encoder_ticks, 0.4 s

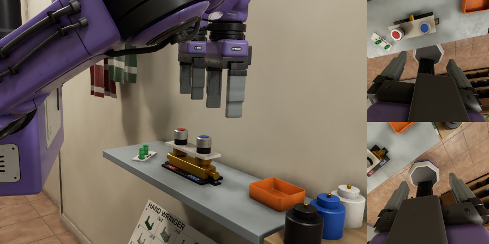R joints 124 37 80 101 -22 -118 100, 454 -113 241, 0 0 -100, 5 -100 0, 94. L joints 162 15 35 103 1 -85 66, 443 106 241, 0 0 -100, 5 -100 0, 94. Torso joints 692. Base. Camera 238 -744 347, 21 96 -21, 98 -21 3
3459,2467,2958,3196,1797,710,3180,94,3889,2215,2446,3217,2063,1084,2804,94,692,0,0,2048

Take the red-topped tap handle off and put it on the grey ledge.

3459,2466,2958,3196,1797,711,3181,94,3891,2215,2446,3219,2063,1085,2805,94,692,23,2,2195
